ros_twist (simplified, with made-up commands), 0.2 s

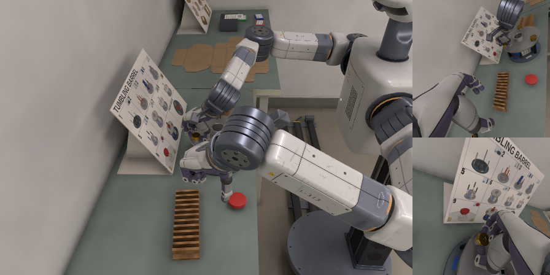R 597 72 114, 0 0 -100, 83 -57 0, 10, tips 12 29 107, 19 63 107, 6 44 64, -10 41 57, -21 40 52. L 511 419 284, -1 0 -100, -70 71 0, 63, tips 15 -8 124, 23 -86 126, 6 -85 126, -10 -41 66, -22 -39 59. Base. Camera 455 856 771, 11 -77 -63, -99 -10 -5

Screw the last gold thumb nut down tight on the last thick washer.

right_twist: {linear: {x: 0.000, y: 0.000, z: 0.000}, angular: {x: 0.00, y: 0.00, z: 0.00}}
right_gripper: {position: 0.000}
right_thumb: {thumb_x: -0.028, thumb_y: -0.073, thumb_z: 0.045}
right_index: {index_x: -0.010, index_y: 0.066, index_z: 0.042}
right_middle: {middle_x: 0.000, middle_y: 0.000, middle_z: 0.000}
right_ring: {ring_x: 0.006, ring_y: -0.001, ring_z: 0.001}
right_little: {little_x: 0.000, little_y: 0.000, little_z: 0.000}
left_twist: {linear: {x: 0.000, y: 0.000, z: 0.000}, angular: {x: 0.00, y: 0.00, z: 0.00}}
left_gripper: {position: 0.063}
left_thumb: {thumb_x: 0.000, thumb_y: 0.000, thumb_z: 0.000}
left_index: {index_x: 0.000, index_y: 0.000, index_z: 0.000}
left_middle: {middle_x: 0.000, middle_y: 0.000, middle_z: 0.000}
left_ring: {ring_x: 0.000, ring_y: 0.000, ring_z: 0.000}
left_little: {little_x: 0.000, little_y: 0.000, little_z: 0.000}
cmd_vel: {linear: {x: 0.000, y: 0.000}, angular: {z: 0.00}}
